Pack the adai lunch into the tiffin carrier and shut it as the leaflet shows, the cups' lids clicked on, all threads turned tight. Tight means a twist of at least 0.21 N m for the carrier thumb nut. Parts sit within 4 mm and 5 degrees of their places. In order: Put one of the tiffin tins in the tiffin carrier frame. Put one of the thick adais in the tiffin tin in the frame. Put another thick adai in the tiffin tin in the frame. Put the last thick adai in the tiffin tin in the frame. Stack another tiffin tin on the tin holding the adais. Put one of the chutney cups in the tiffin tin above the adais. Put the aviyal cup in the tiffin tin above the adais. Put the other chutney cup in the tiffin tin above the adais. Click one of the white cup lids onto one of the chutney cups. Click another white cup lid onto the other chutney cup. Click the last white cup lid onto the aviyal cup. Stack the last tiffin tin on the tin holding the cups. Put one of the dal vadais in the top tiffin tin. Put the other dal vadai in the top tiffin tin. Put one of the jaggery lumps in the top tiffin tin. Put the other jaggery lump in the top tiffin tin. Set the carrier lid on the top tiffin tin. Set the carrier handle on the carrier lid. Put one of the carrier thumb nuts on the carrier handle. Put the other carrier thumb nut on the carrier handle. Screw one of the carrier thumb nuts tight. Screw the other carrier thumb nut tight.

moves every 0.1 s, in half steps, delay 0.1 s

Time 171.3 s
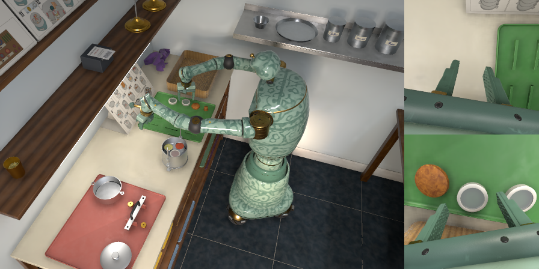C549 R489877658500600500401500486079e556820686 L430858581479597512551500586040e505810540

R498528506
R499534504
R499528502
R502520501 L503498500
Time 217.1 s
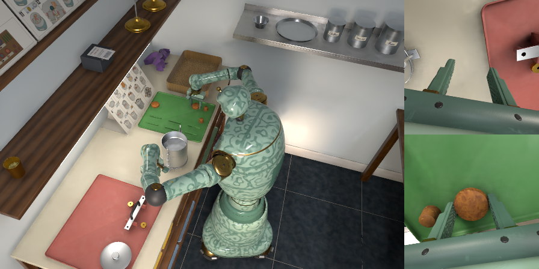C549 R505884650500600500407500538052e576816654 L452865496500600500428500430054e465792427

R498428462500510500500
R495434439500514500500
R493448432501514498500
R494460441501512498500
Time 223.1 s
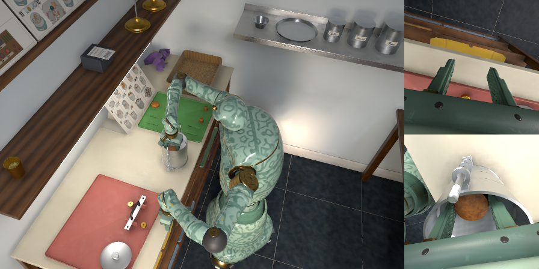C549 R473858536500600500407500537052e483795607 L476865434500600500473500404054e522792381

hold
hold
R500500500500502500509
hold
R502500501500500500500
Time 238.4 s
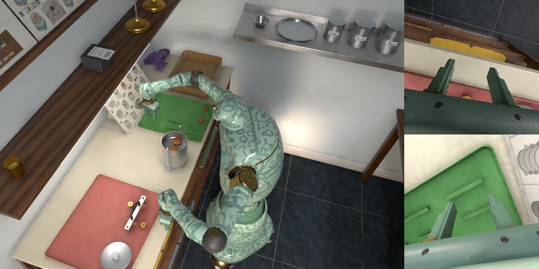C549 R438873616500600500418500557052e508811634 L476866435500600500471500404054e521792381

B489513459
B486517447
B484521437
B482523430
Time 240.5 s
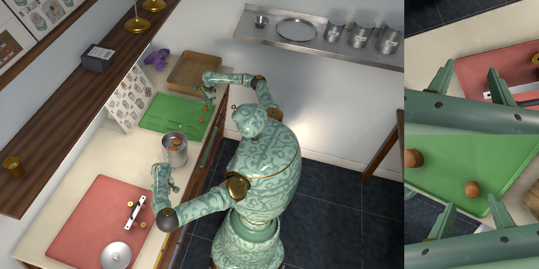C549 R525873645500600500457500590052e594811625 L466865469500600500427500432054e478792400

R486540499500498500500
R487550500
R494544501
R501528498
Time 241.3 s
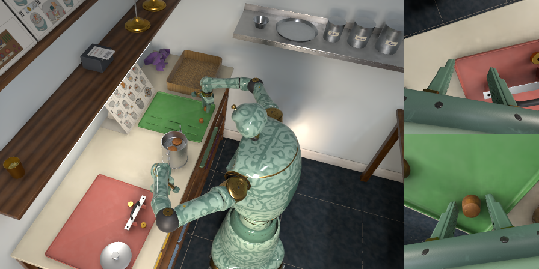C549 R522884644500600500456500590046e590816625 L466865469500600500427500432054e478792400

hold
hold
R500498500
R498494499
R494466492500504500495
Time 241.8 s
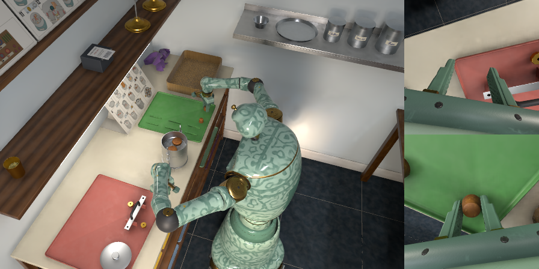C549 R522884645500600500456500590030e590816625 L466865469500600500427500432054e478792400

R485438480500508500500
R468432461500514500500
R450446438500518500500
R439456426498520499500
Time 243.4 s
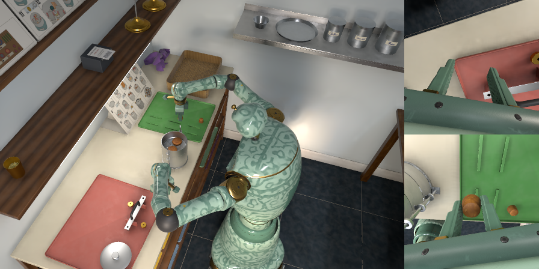C549 R480849587500600501507499600029e549793604 L466865469500600500427500432054e478792400

R465462407499518502500
R465462407499518502500
R465464407500520500500
R465472404500520500500
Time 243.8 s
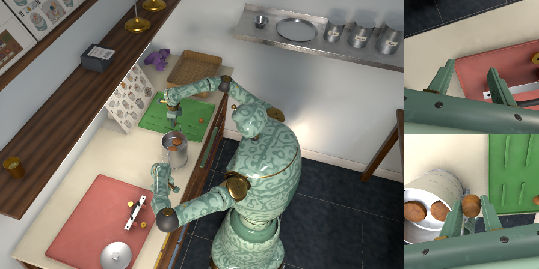C549 R473842570500600500519500598029e541788594 L466865469500600500427500432054e478792400

R468484407500518500500
R474512424499518502500
R482534449499516502500
R492530475
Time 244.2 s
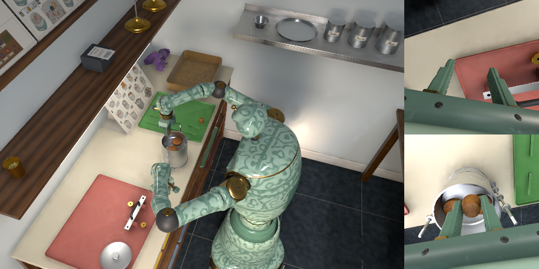C549 R466840551501600501533499594029e533786579 L466865469500600500427500432054e478792400

hold
hold
hold
R502500501
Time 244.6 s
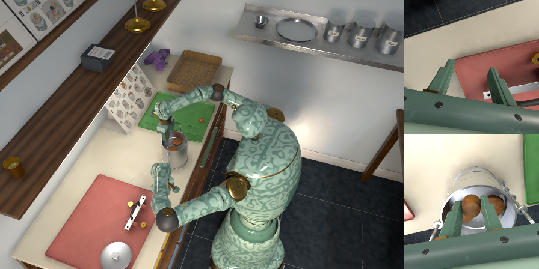C549 R465844548500600500537500593029e531788577 L466865469500600500427500432054e478792400

hold
R502508501
R503520503
R505540504
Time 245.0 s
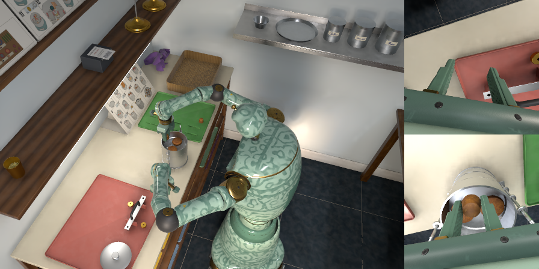C549 R465845548500600500536500593029e531789578 L466865469500600500427500432054e478792400

R504558501
R503556500
R501540498
R501522498
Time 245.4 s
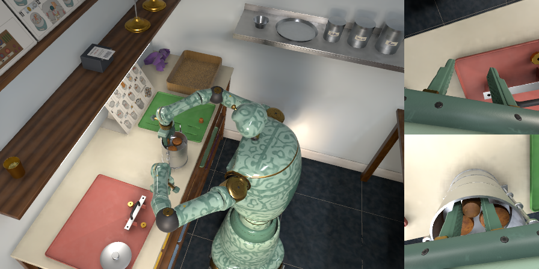C549 R466855549500600500536500593029e531794579 L466865469500600500427500432054e478792400

R503508500
R502502501
hold
hold
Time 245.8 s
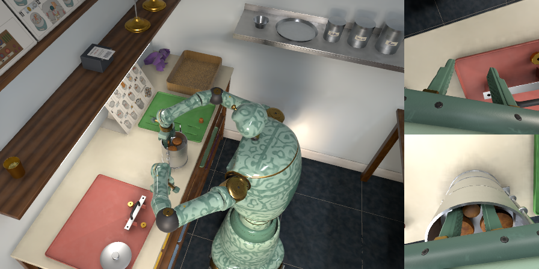C549 R466858548500600500536500593029e531796580 L466865469500600500427500432054e479792400

R500500500500502500510
R500500500500502500509
R500500500500500500500
hold
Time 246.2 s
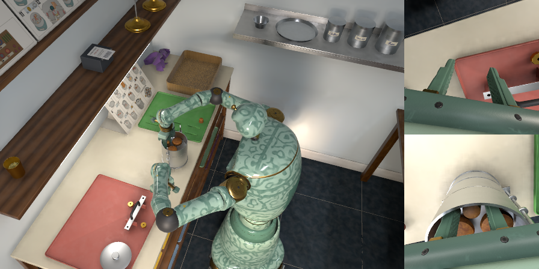C549 R466858549500600500537500593038e531796579 L466865469500600500427500432054e478792400

R503478500
R503444500e504460495
R502416501
R502402504
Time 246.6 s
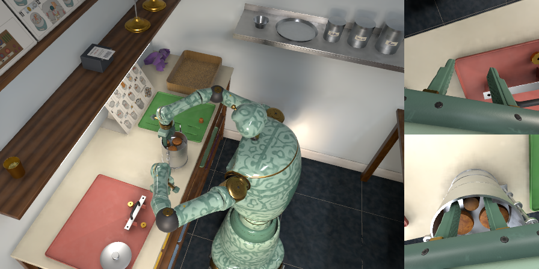C549 R466848549500600500537500593038e532790579 L466865469500600500427500432054e478792400

R509406523500500500514
R520424548
R531460572
R535500586
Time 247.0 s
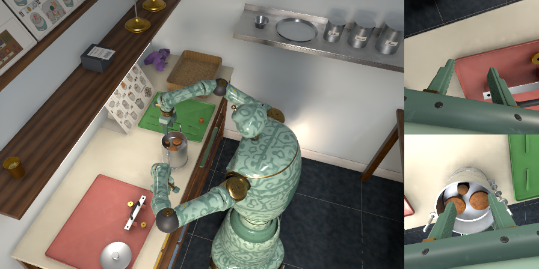C549 R470833558499600500537500593052e537781585 L466865469500600500427500432054e478792400

R537530590
R537546587
R541552583
R545552581
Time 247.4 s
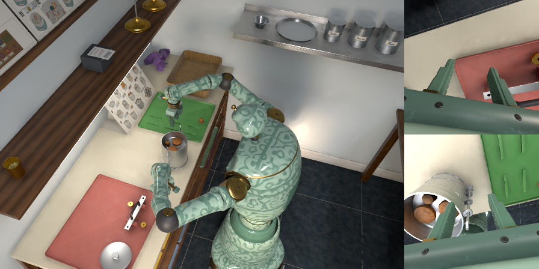C549 R476840574500600500537500593052e544785596 L466865469500600500427500432054e478792400

R549552579
R551550576
R556550574
R561552571
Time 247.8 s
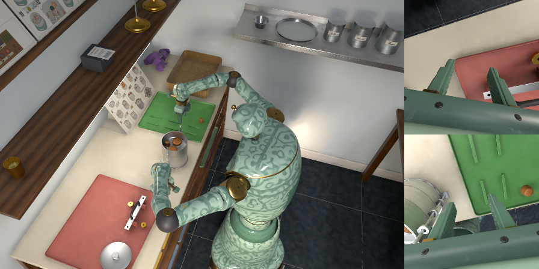C549 R488853593500600500537500593052e558794612 L466865469500600500427500432054e479792400

R563552565500502500500
R566550562
R569550561
R570550563
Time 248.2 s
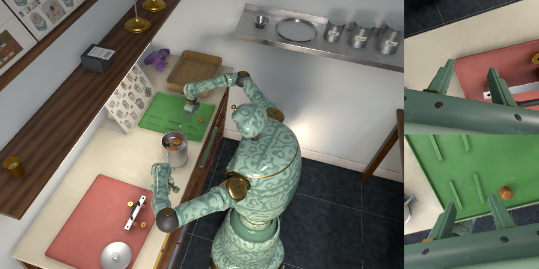C549 R502864606500600500537500593052e573800620 L466865469500600500427500432054e479792400

R567548557
R559542551
R543530536
R520514517
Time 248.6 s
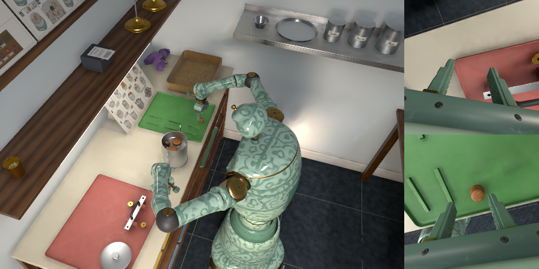C549 R514873617500600500537500593052e585805624 L466865469500600500427500432054e479792400

hold
R500498500
hold
hold
hold
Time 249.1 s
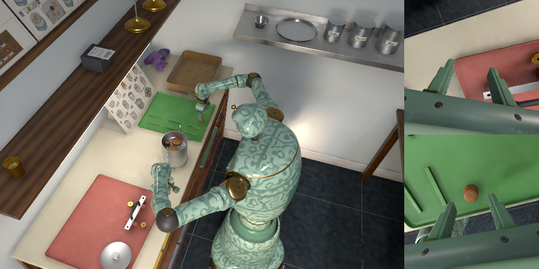C549 R515873618500600500537500593052e586806624 L466865469500600500427500432054e478792400

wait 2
R500520500500500500494
R497542500
R498550499
R498542499e491512498
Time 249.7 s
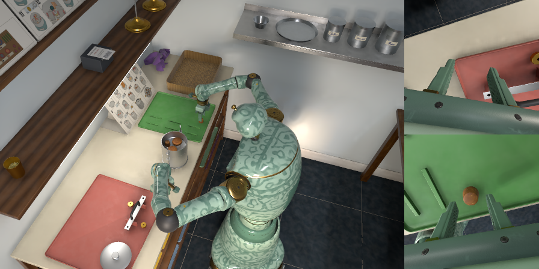C549 R515878618500600500538500593046e585808624 L466865469500600500427500432054e478792400

R501526498
R500512500
hold
hold
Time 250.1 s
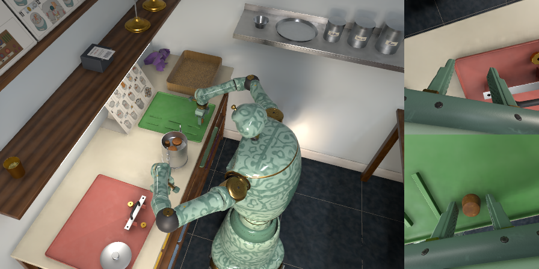C549 R515884618500600500537500593046e584810624 L466865469500600500427500432054e478792400

R500498500502500501479
hold
R501498498
hold
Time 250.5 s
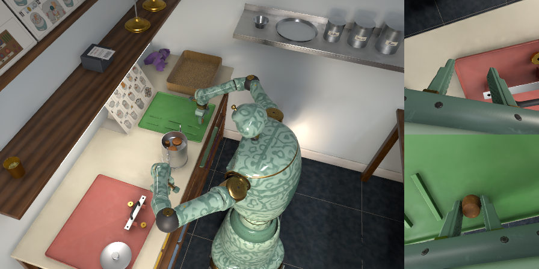C549 R514884618500600501537500593030e584810624 L466865469500600500427500432054e478792400

R501492498
R498464493500500500495
R494436482
R486428455
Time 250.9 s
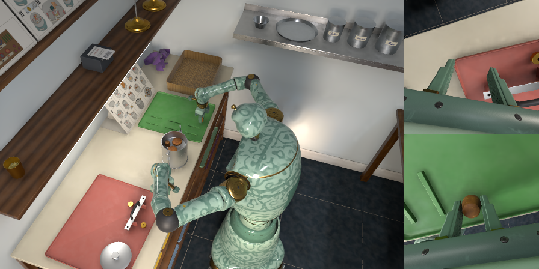C549 R514879617499600501537500593029e584808624 L466865469500600500427500432054e478792400

R476436431
R471442419
R470446416498500499500
R470448413
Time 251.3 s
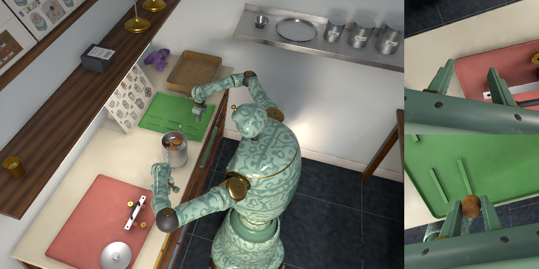C549 R508865600500600501538500593029e576800621 L466865469500600500427500432054e478792400

R470448411
R470448413
R470446413
R470448416
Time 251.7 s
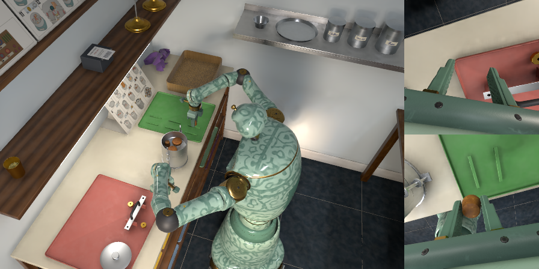C549 R502855584500600501538500593029e567794617 L466865469500600500427500432054e478792400

R469448415
R469446415
R470448413
R470448413500498500500
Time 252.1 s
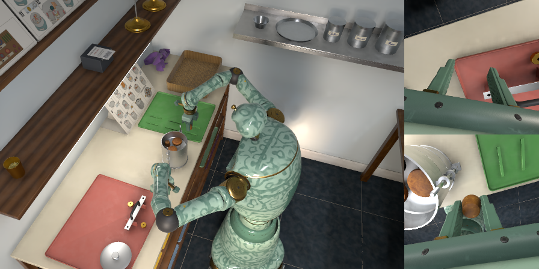C549 R495844566500600500538500593029e556785608 L466865469500600500427500432054e478792400

R470452413
R469468412
R470492413
R478528438
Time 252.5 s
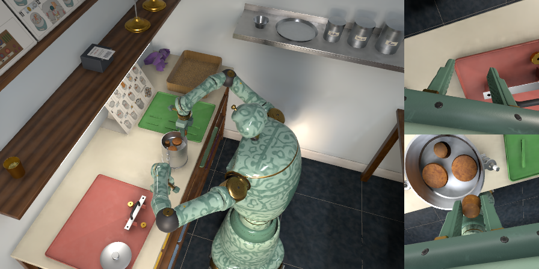C549 R488836547500600501537499593029e545777594 L466865469500600500427500432054e478792400

R488552467
R496542489
hold
hold
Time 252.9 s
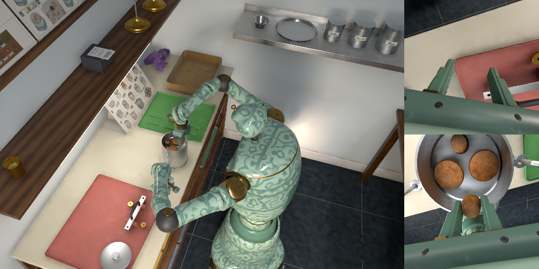C549 R486844540500600500537500593029e539781588 L466865469500600500427500432054e478792400

hold
R502516501
R502536501
R502552501
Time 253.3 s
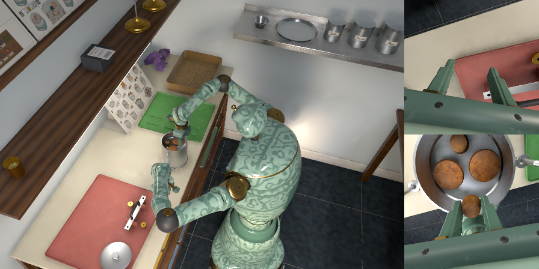C549 R486846541500600501537500593029e539782588 L466865469500600500427500432054e478792400

R503558500
R503548500
R501532498
R501514498
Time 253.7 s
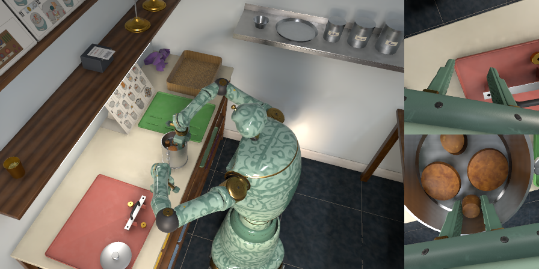C549 R486857541500600501537499593029e538788589 L466865469500600500427500432054e478792400

hold
hold
R500500500498500499510
R500494500498500499509
R502460501
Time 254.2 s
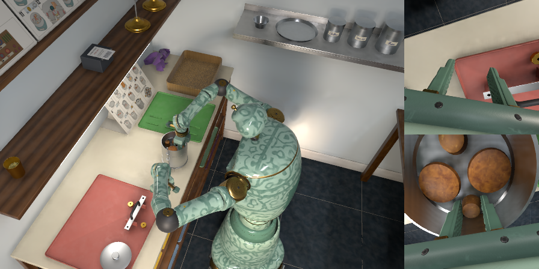C549 R486858541500600500537500593040e537790589 L466865469500600500427500432054e478792400

R502426501502498501500
R506418505502488501500
R511432512500476500500
R516454521498468499500
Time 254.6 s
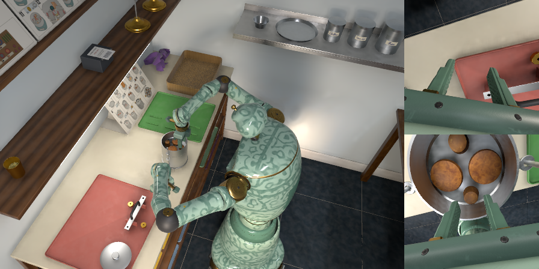C549 R487844541499600500531500595039e540781590 L466865469500600500427500432054e479792400

R521474528500464500500
R524490530500462500500
R526502532500460500500
R525508533500460500500
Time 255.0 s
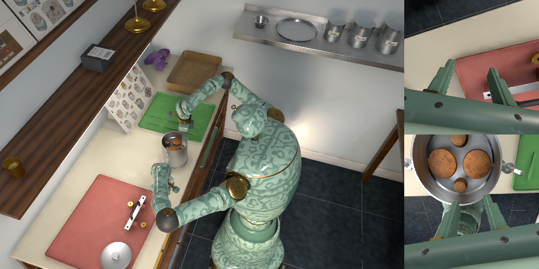C549 R490839546500600500508500600038e544782595 L466865469500600500427500432054e478792400

R526514532501462498500
R524516530501462498500
R524518530500462500500
R524516530500462500500
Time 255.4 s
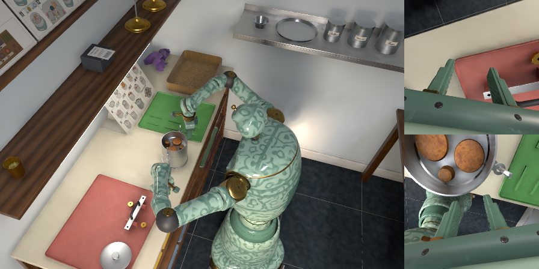C549 R496842553500600500480500598038e548787602 L466865469500600500427500432054e478792400

R524518530500462500500
R524518530500462500500
R524518530500460500500
R524518530500460500500
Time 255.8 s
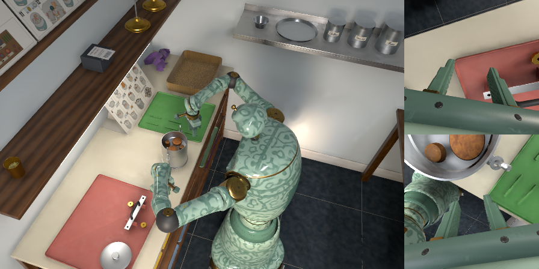C549 R501846560500600500449500586038e555794610 L466865469500600500427500432054e478792400

R524518527500462500500 L498500496
R524518530500462500500e515514510 L482502472e513520475
R524518530500462500500e529534521 L460506444e526534456
R526516529500462500500 L446508424
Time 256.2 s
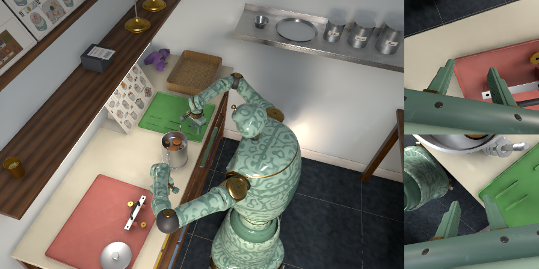C549 R505850566500600500429500571038e560798613 L465866467500600500427500432054e480794398

R524518530502462501500 L441508418
R524518530502462501500 L439508416
R524518530500462500500 L438508415
R524518530500462500500 L438508415
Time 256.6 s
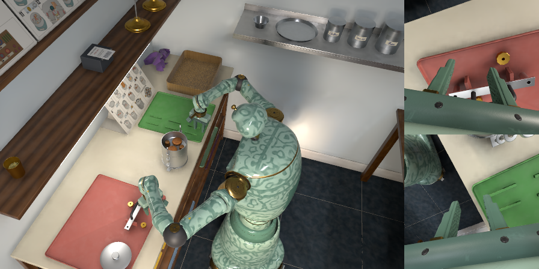C549 R511854573500600500411500545038e568807619 L451868448500600501427500432054e488801386

R524518530500462500500 L438510415497498500500
R524518530500460500500 L438508415
R523518529500462500500 L438508415
R523518529500462500500 L438508415
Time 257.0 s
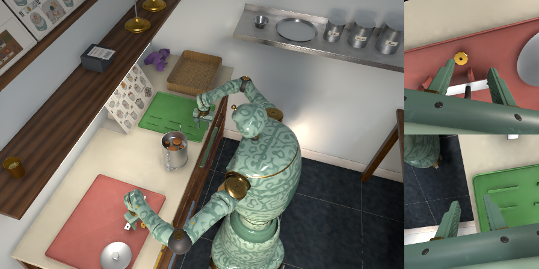C549 R516858579500600499402500521038e574811621 L439869433500600500428500431054e491803384

R524518530502462501500 L438508418
R524518530502462501500 L438508418e485492511
R524518530500462500500 L438508418
R523518529500462500500 L442504426
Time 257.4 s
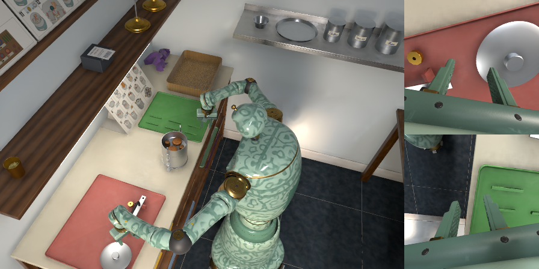C549 R521862586500600500401500489038e584816623 L424872413501600500428501431054e489803386

R524518527500464500500 L453504438
R514510517500476500500 L472500464
R506504508 L489498488
L496498499
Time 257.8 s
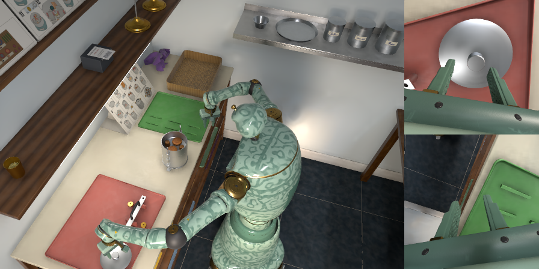C549 R525865591500600499405500469038e588818624 L416873402500600500428500431054e486803389

hold
L500500500500500500500
hold
hold
L500514497500500500494
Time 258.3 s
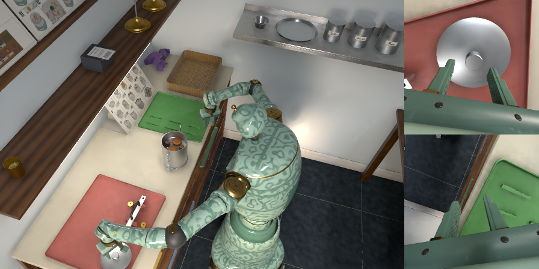C549 R525866591500600500405500469038e589818624 L416873402500600500428500431054e485803389

L499530494
L499536494
L500530497
R501498498 L500518500
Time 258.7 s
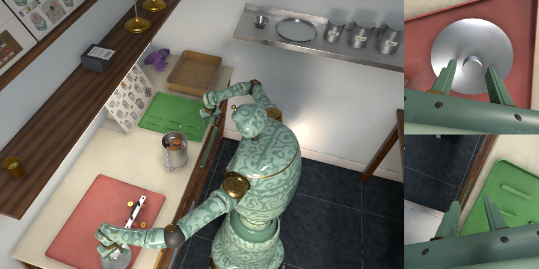C549 R525865591500600500405500469038e589818624 L415880401500600500428500431048e484805391

L500510500
hold
hold
hold
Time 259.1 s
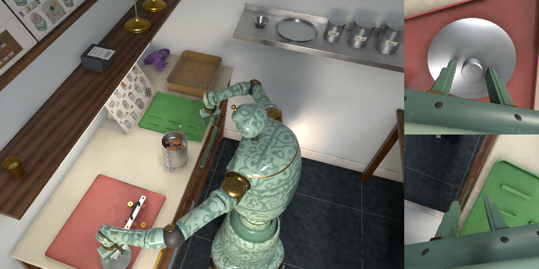C549 R525865591500600500405500469038e588818624 L415881401500600500428500431048e484805391

L503498500500500500460
L503498500500500500460
L500498500500500500460
L500500500500500500490
L503478503500500500490
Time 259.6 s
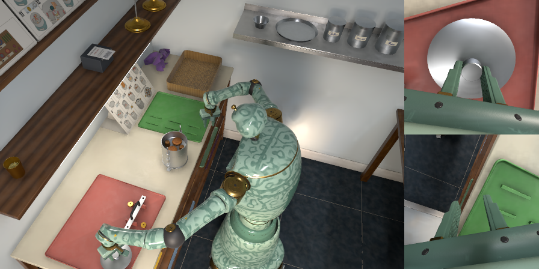C549 R525865591500600500405500469038e588818624 L415881401500600500428500431031e484805391

L505442507500500500490
L513416519
L528412538
L541426560
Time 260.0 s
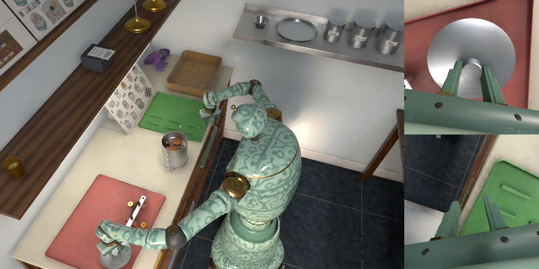C549 R525865591500600500405500469038e588818624 L417869404499600500428499431031e488802387

L550446577
L557462585501500498500
L561472589
L563476590e500490500
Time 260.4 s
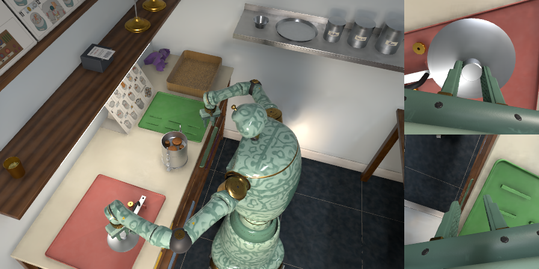C549 R525865591500600499405500469038e588818624 L426859418499600499428499431031e491802384

L563480593e493484505
L563480593e488482511
L563480593e483482517
L562478592e480476525
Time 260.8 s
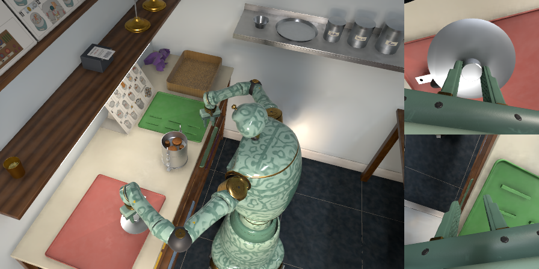C549 R525865591500600500405500469038e589818624 L439854437499600499428499431031e490799385

Re497506500 L563478590e476470529
L564478592503500500500e474464538
L563478593e470464546
L563476593
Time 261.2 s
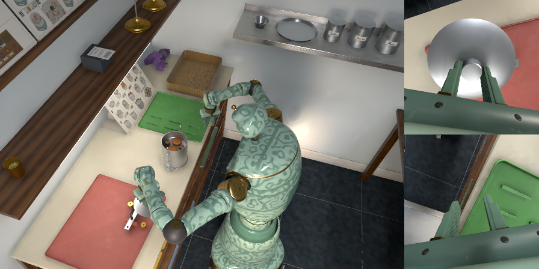C549 R525866591500600499405500469038e588819624 L452850456499600500428499431031e485793391

L564480592
L563480590
L563478593
L563478593
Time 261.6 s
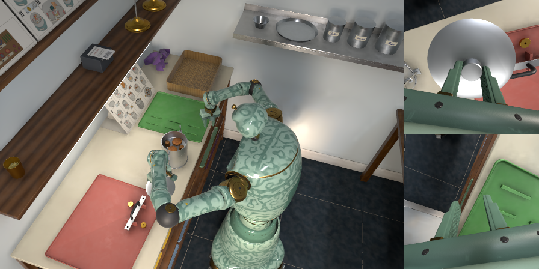C549 R525865591500600500405500469038e588819624 L465846475499600500428499431031e478785404

L564478592
L564478592
L563478593
L563478593
